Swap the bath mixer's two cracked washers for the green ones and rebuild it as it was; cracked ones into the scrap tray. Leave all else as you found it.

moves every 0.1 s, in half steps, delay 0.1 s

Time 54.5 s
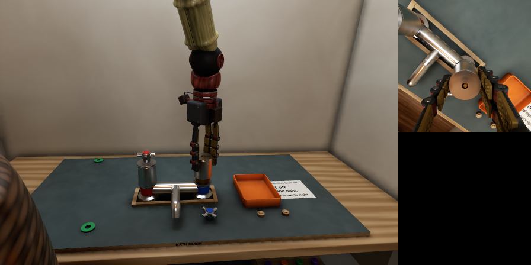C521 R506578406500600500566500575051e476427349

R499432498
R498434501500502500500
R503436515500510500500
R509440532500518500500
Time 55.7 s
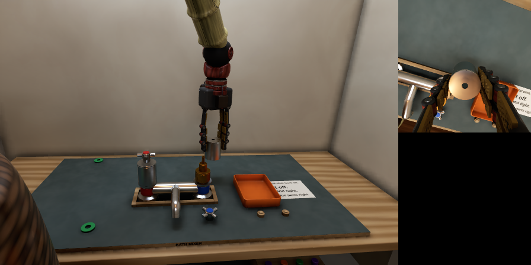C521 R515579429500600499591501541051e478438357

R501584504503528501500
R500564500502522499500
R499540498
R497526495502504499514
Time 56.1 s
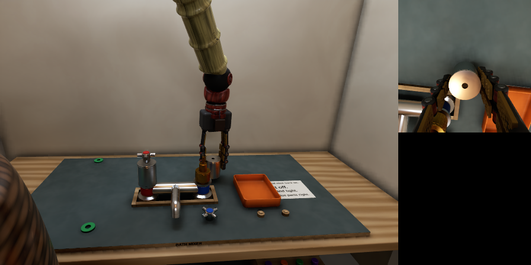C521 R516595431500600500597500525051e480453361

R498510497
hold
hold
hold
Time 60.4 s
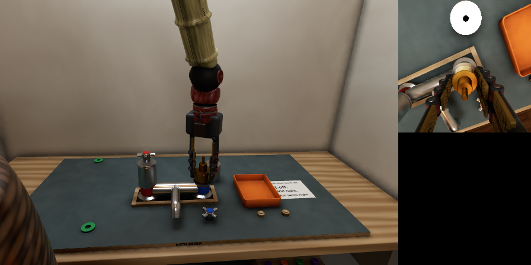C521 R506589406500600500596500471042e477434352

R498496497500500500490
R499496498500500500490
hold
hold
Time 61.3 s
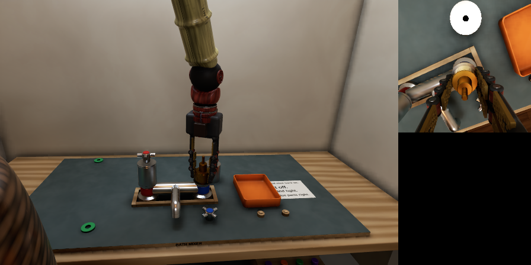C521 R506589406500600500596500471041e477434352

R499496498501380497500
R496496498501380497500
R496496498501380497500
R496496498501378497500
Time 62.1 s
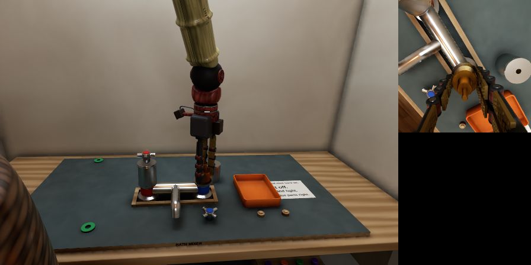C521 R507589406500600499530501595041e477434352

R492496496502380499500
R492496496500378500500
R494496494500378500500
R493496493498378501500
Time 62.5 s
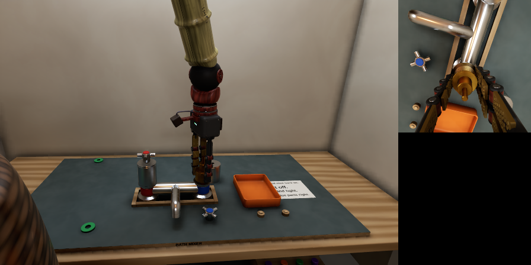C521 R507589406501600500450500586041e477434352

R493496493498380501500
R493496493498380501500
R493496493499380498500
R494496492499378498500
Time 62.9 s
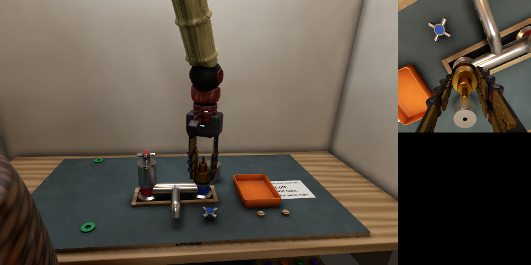C521 R507589406500600501402500520041e477434351

R496496493499378498500
R496496493498378497500
R496496493498380497500
R497496492499380496500
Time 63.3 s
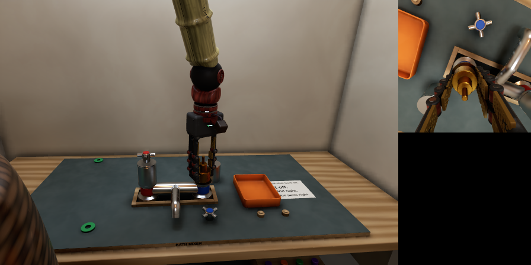C521 R506589406499600501420500441041e477434351

R498496494501380497500
R498496494501378497500
R499496496499378498500
R499496496501378497500
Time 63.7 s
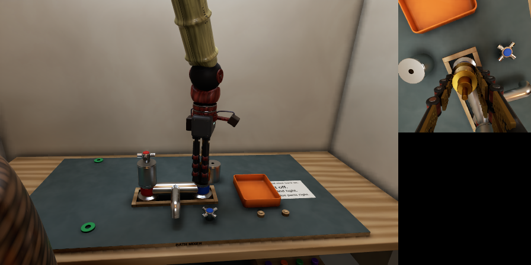C521 R506589406499600500490500401041e477434351

R499496496501380497500
R499496496502388499512
R501496497502426499500
R499496498502468499500
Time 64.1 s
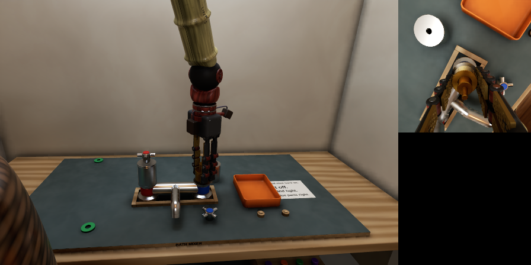C521 R506589406500600500566500425041e477434351

hold
hold
hold
hold
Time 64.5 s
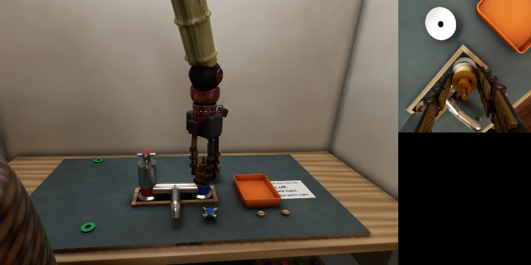C521 R506589406500600500576500435051e477434351

hold
hold
hold
R498496497500546500500
R498496497500592500500
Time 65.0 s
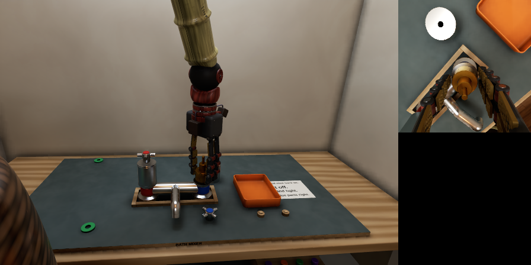C521 R506589406500600500575500434053e477434351

R499496498500620500500
R497496499500620500500
R497498499501620502500
R496498498501620502500
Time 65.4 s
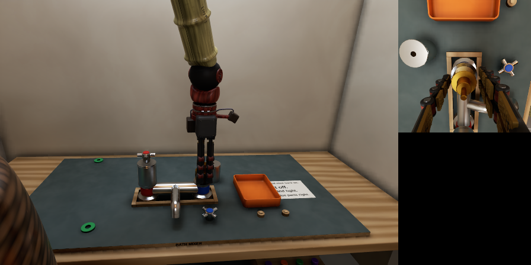C521 R506589406500600500504500400053e477434351

R499496498500622500500
R499496498500622500500
R499496498500620500500
R498498497501620502500
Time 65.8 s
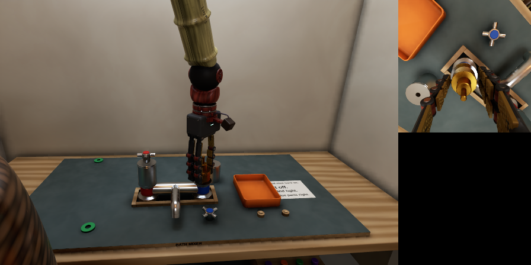C521 R506589406500600500428500430053e477434351

R499496498501620502500
R498496497500622500500
R499496498500620500500
R496496498500620500500
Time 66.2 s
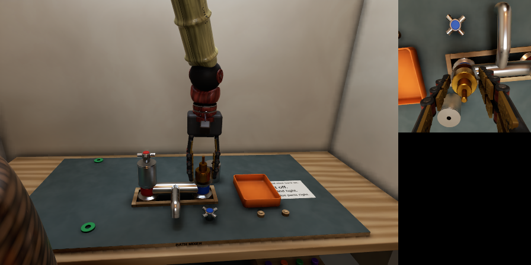C521 R506589405500600500400500507053e477434351

R497496499501620502500
R496496498501620502500
R499496498501620502500
R498496497500622500500
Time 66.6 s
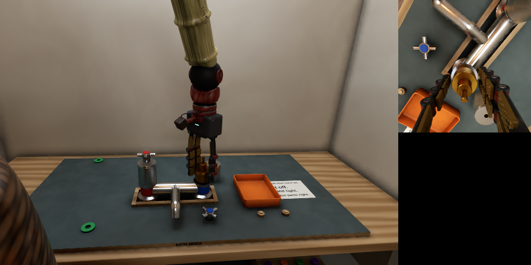C521 R506589406500600500446500584053e477434351

R499496498500622500500
R496496498500620500500
R497496499501620502500
R497496499501620502500
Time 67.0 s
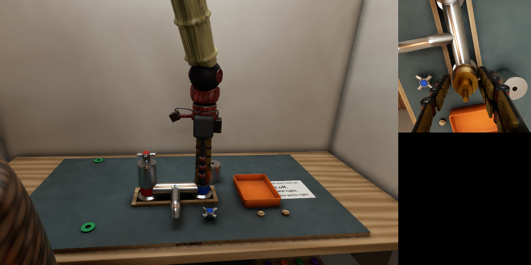C521 R506589406500600500516500599053e477434351

R499496498500620500500
R498498497500620500500
R498498497500620500500
R498496497500622500500
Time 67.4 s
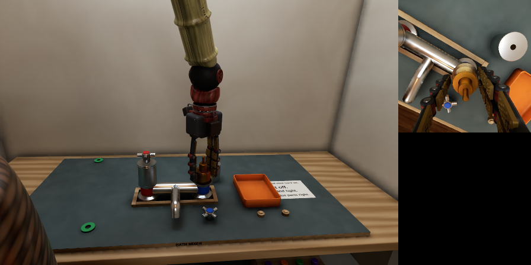C521 R506589406500600500584500554053e477434351

R497496499500622500500
R497496499502614499500
R497496499502574499500
hold
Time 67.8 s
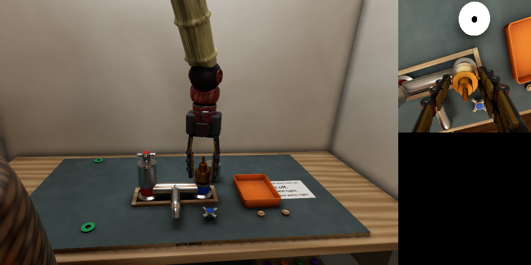C521 R506589406500600500597500477053e477434351

R499496498500504500500
R498498497500500500460
R498496497500500500460
R496496498500500500460
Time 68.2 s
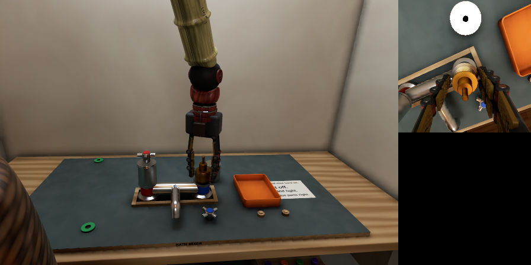C521 R506589405500600500596500471053e477434351

hold
hold
R499496498500500500460
R499496498500500500460
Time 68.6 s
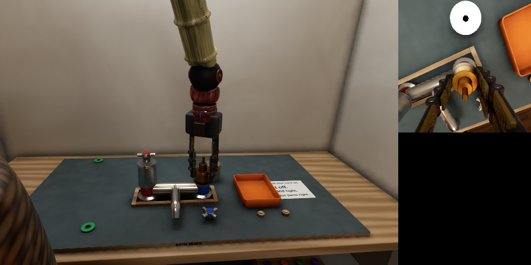C521 R506589405500600500596500471042e477434351

R497496499500500500490
R497496499500500500490
R497496499500500500490
R497496499500492500500
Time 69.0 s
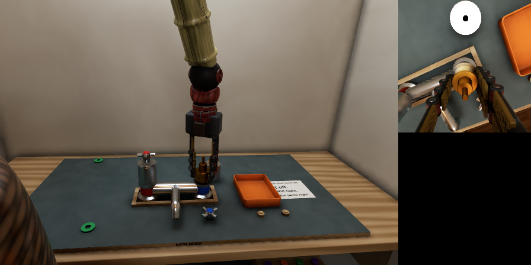C521 R506589405500600500596500471042e477434351

R497496499500452500500
R497496499500410500500
R497496499500384500500
R497496499500378500500
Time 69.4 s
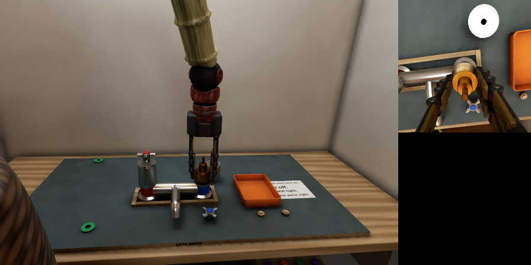C521 R506589405500600500599500511041e477434351

R497496499500378500500
R496496498500378500500
R494496499500378500500
R494496499500378500500
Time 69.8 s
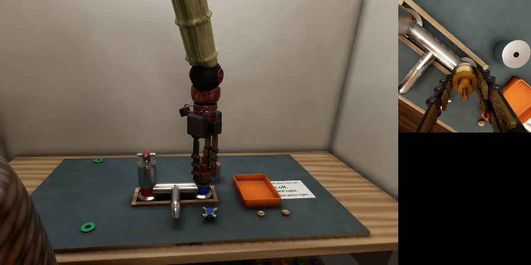C521 R507589406500600500559500581041e477434351

R494496499500378500500
R493496497500378500500
R493496497500378500500
R493496497500378500500
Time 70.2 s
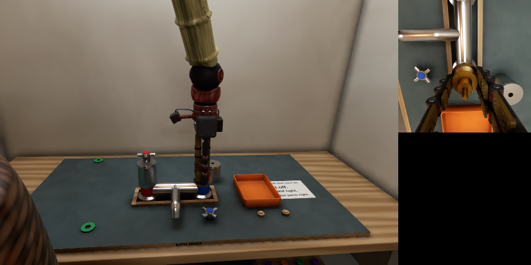C521 R507589406500600500479500598041e477434351

R493496497500378500500
R492496496500376500500
R494496494500376500500
R494496494499378498500
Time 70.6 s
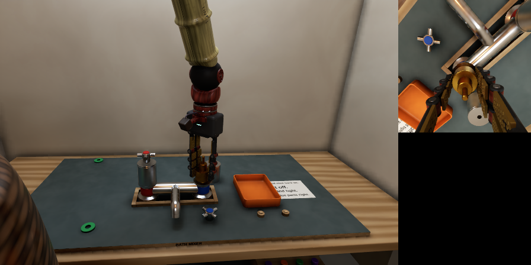C521 R507589406500600501413500550041e477434351

R494496494497378499500
R494496494499378498500
R494496494499378498500
R496496493499378498500
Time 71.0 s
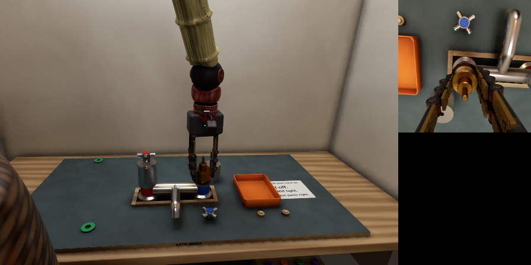C521 R506589406499600501405500469041e477434351

R496496493499378496500
R496496493501378497500
R497496495501378497500
R497496495501378497500
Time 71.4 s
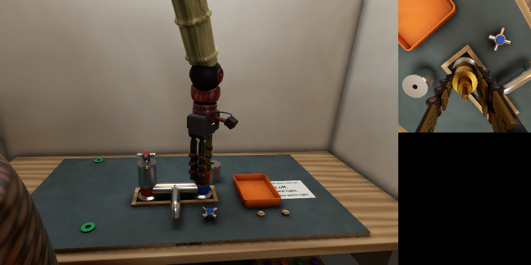C521 R506589406499600500459500409041e477434351

R497496495501378497500
R498496497501378497500
R499496496500378500500
R498496497500384500512
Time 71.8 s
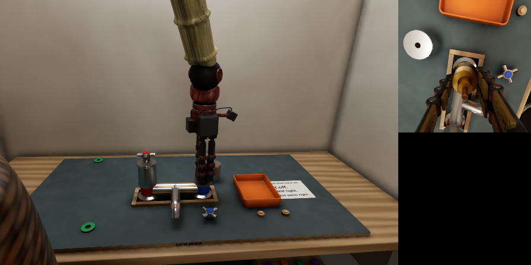C521 R506588406500600500541500409041e477434351

R498496497500424500500
R498496497502468499500
hold
hold
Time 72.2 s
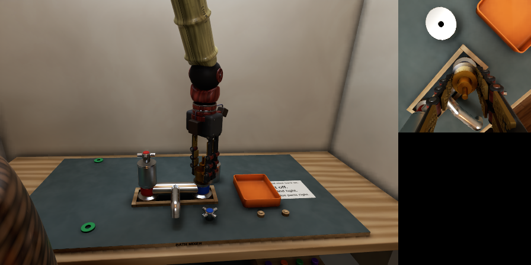C521 R506588406500600500576500435042e477434351

R499496498
hold
hold
hold
hold
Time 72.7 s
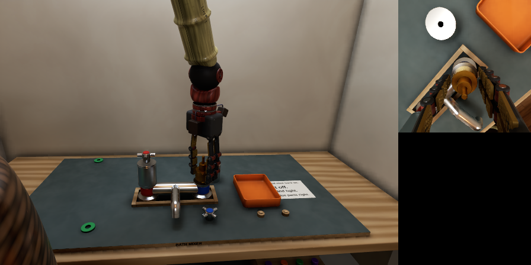C521 R506588406500600500576500435053e477434351

R499496498500546500500
R499496498500594500500
R497496499500620500500
R496496498500620500500
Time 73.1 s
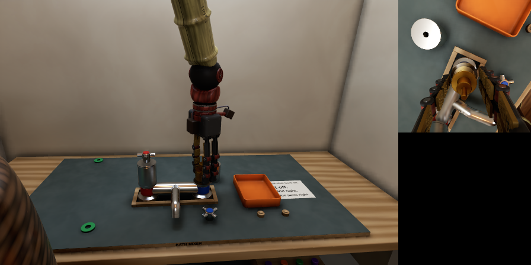C521 R506588406500600500544500410053e477434351

R496496498501620502500
R499496498501620502500
R499496498500620500500
R499496498500620500500
